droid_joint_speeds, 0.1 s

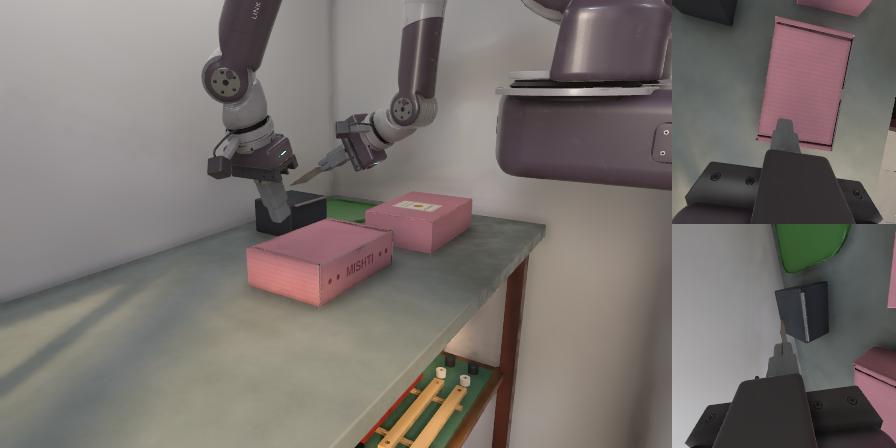R joints -16 33 47 95 22 -56 88, 548 -119 161, 86 -7 -50, -50 4 -86, 0. L joints 1 35 41 74 38 37 -125, 478 112 123, -1 -38 -93, -100 2 0, 0. Torso joints 843. Base. Camera -18 678 318, 54 -79 -28, -83 -56 -1

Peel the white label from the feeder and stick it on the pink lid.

[-0.62, -0.42, 0.01, 0.52, 0.54, 0.23, 0.02, 1.00, 0.00, 0.01, -0.01, -0.01, -0.01, 0.01, 0.01, 1.00, 0.000, 0.000, 0.000, 0.00]
